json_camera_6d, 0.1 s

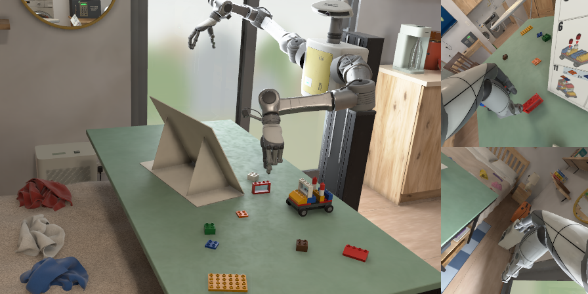R -89 -516 2602, -6 94 34, -92 8 -37, 104, tips 9 -10 133, 25 112 135, 6 113 135, -11 113 131. L 160 69 1732, -6 94 33, -17 -34 93, 15, tips 15 -28 135, 17 -72 136, 7 -47 80, -11 -43 71. Base. Camera 749, 6 -94 -34
{"right": {"position": [-0.089, -0.516, 2.602], "rotation": [0.378, 0.337, -0.862, -0.924, 0.080, -0.373], "gripper": 0.104, "thumb": [0.009, -0.010, 0.133], "index": [0.025, 0.112, 0.135], "middle": [0.006, 0.113, 0.135], "ring": [-0.011, 0.113, 0.131]}, "left": {"position": [0.160, 0.069, 1.732], "rotation": [-0.984, -0.002, -0.180, -0.169, -0.340, 0.925], "gripper": 0.015, "thumb": [0.015, -0.028, 0.135], "index": [0.017, -0.072, 0.136], "middle": [0.007, -0.047, 0.080], "ring": [-0.011, -0.043, 0.071]}, "base": [0.000, 0.000, 0.000]}

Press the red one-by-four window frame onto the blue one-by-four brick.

{"right": {"position": [-0.089, -0.516, 2.602], "rotation": [0.378, 0.337, -0.862, -0.924, 0.082, -0.373], "gripper": 0.104, "thumb": [0.009, -0.010, 0.133], "index": [0.025, 0.112, 0.135], "middle": [0.007, 0.113, 0.135], "ring": [-0.011, 0.113, 0.131]}, "left": {"position": [0.148, 0.074, 1.746], "rotation": [-0.957, 0.045, -0.286, -0.284, -0.340, 0.897], "gripper": 0.015, "thumb": [0.015, -0.028, 0.135], "index": [0.017, -0.072, 0.136], "middle": [0.007, -0.047, 0.080], "ring": [-0.011, -0.043, 0.070]}, "base": [0.000, 0.000, 0.000]}
